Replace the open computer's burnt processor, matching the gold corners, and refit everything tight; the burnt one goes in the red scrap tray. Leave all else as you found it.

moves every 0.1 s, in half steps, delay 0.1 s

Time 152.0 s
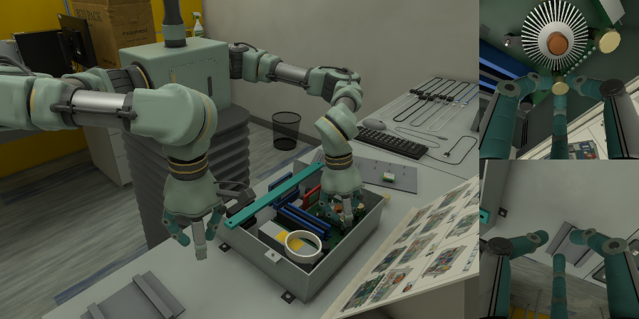C531 R484599350500600500429500429032t500476646i521512647m479512647e414534360 L565629397518598488582492557018t500518646i513491644m484493647e574571472

L503498504480408510500
hold
L501498503496486500500t500486493i485512491m520513487
hold
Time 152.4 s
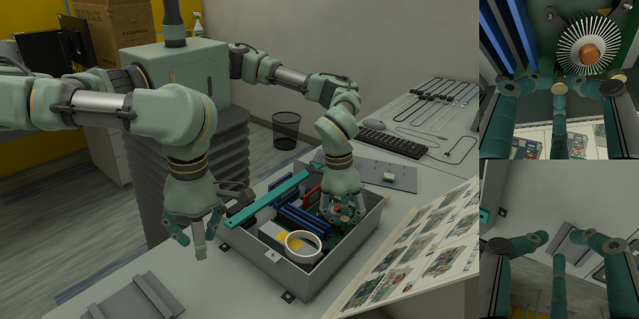C531 R484599350500600500429500429032t500476646i521512647m479512647e414534360 L566629397518597487535505594018t500517645i513491644m484492647e574576473

hold
Lt500490495i489508494m514510491
Lt500497499i497502499m504503498
Lt500501500i501500500m499500500
Lt500502500i502499500m498499500
Lt500503500i502499500m497498500
hold
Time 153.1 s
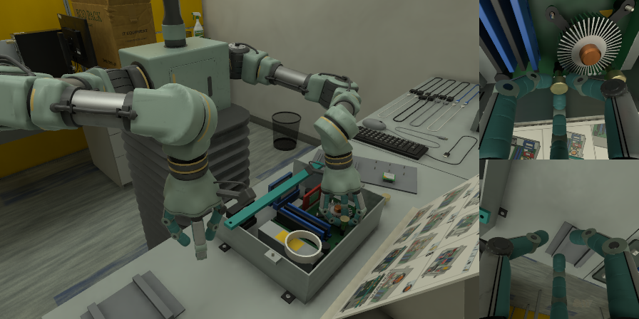C531 R484599350500600500429500429032t500476646i521512647m479512647e414534360 L566629397519597487534506594022t500519645i516490645m483491648e574576473

L501498503i501499500m498499500
Lt500499500
L501496503503510499500t500499500m497499500
L501492503510548494500i499500500
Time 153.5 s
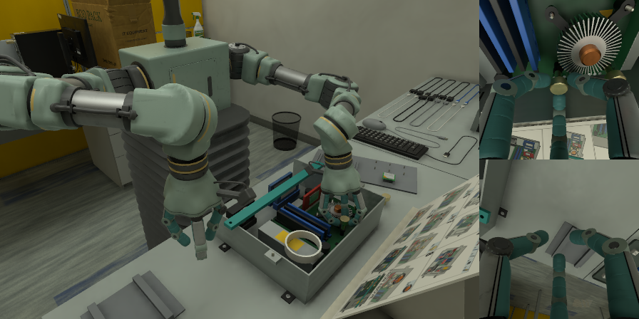C531 R484599350500600500429500429032t500476646i521512647m479512647e414534360 L566629397519597487534506594024t500520645i517489645m483490647e574576473

L501488503519592489500m497498500
L500486500523622484500m497497501
L499488502526634482500
L498490504526636482500i499501499m500500501
